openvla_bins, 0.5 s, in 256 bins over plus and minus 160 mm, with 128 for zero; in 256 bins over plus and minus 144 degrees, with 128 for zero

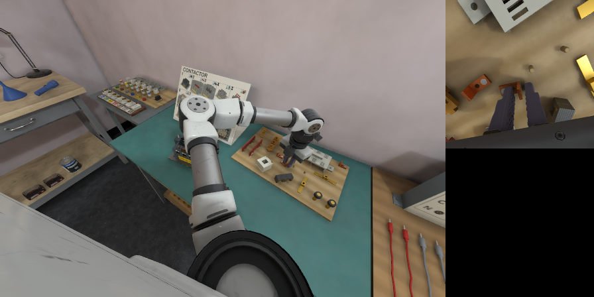R 283 63 649, 1 68 74, 51 63 -59, 16. Base. Head 20 47. Camera 551, 0 -68 -73

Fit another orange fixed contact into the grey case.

128 128 128 128 128 128 0 128 128 128 128 128
